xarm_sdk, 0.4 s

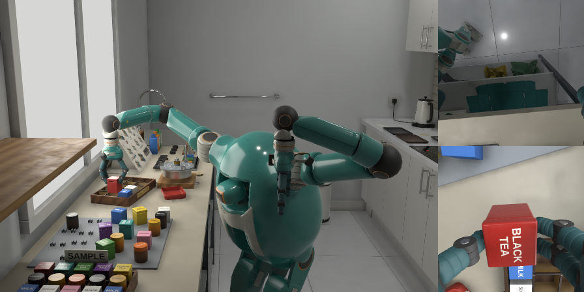R 371 -487 147, -1 2 -100, 61 -80 -2, 40, tips 0 -29 145, 12 28 146, -12 28 147. L 267 359 272, -1 0 -100, 76 65 0, 126, tips 0 75 145, 12 -74 147, -12 -74 147. Base. Camera 1205 1229 722, -61 -76 -23, -78 63 0
right.set_servo_cartesian([370.6, -487.2, 147.5, -179.0, -0.1, 37.3])
right.set_gripper_position(269)
right.move_thumb(0.0, -29.0, 145.1)
right.move_index(11.5, 28.1, 146.4)
right.move_middle(-11.5, 28.1, 146.6)
left.set_servo_cartesian([267.0, 359.4, 272.3, -179.8, -0.2, 130.7])
left.set_gripper_position(850)
left.move_thumb(0.0, 75.1, 145.4)
left.move_index(11.5, -74.0, 146.6)
left.move_middle(-11.5, -74.0, 146.6)
base.move(0.0, 0.0, 0.0)

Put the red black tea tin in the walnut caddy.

right.set_servo_cartesian([356.9, -606.2, 148.5, -179.3, -0.2, 36.3])
right.set_gripper_position(169)
right.move_thumb(0.0, -16.2, 141.8)
right.move_index(11.5, 18.6, 143.9)
right.move_middle(-11.5, 17.3, 144.4)
left.set_servo_cartesian([267.1, 359.6, 272.5, -179.8, -0.2, 130.7])
base.move(0.1, 0.1, 0.0)
